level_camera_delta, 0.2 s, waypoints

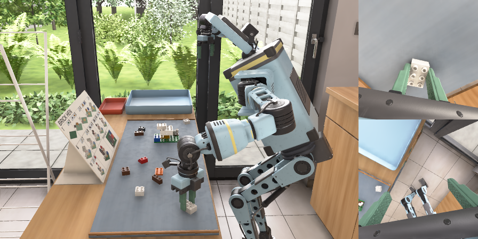R 164 335 1953, 0 100 0, 70 0 71, 110. L 28 658 890, 0 100 -1, 71 1 71, 31. Base. Camera 1446, 0 36 93, 100 0 0

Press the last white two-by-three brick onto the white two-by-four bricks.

R500500499500499501500 L499479502500501500491 B500500500
